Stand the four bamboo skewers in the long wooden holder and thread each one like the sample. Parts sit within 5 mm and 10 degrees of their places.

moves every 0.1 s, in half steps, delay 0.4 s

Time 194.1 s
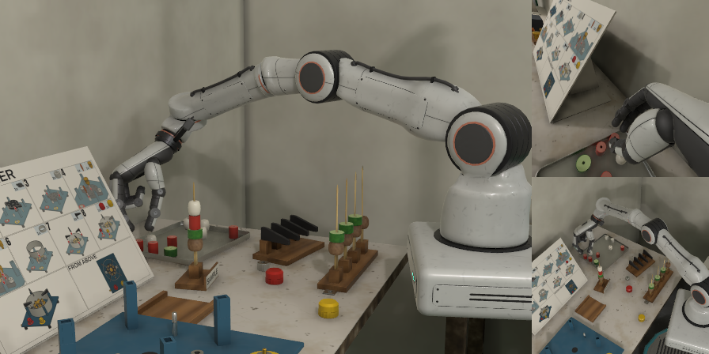C512 R431612647508594466403500477022t522545676i534588678m509588678r486557594l470556585e534528617

hold
hold
R503496496
hold
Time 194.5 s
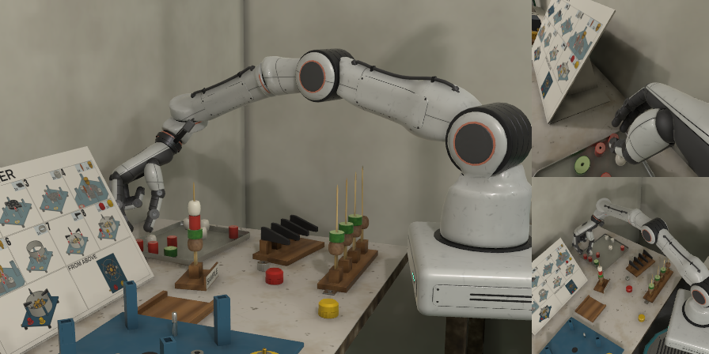C512 R430612647507594467402500478022t522545676i534588678m509588678r486557594l470556585e534527617

hold
R502498499
hold
hold
R504510498
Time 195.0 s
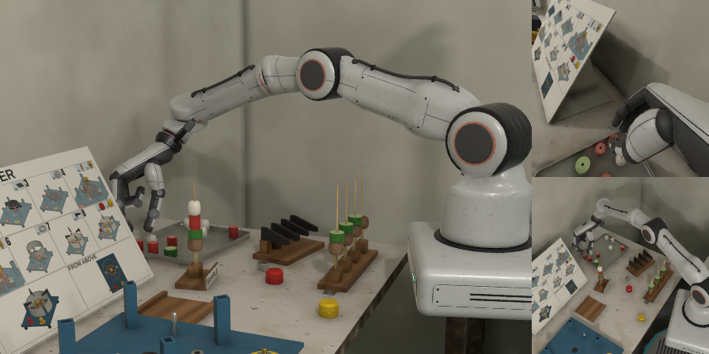C512 R431612647507594467402499478022t522545676i534588678m509588678r486557594l470556585e534527617

R504522500
R503528501
R502522499
R501522497
R501518497
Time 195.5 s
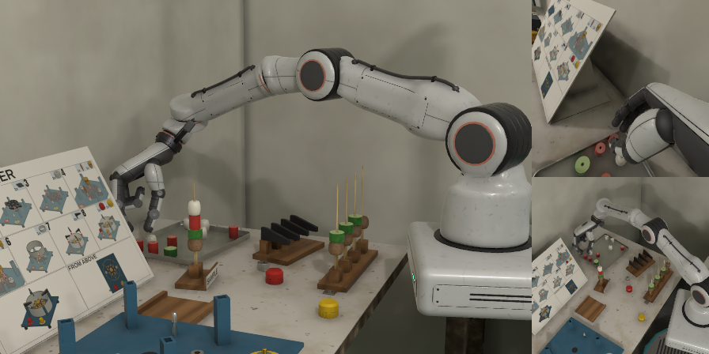C512 R431613647507594467402499478022t522545676i534588678m509588678r486557594l470556585e534527617

R502510499
hold
hold
Rt500502500i500498500m500497500
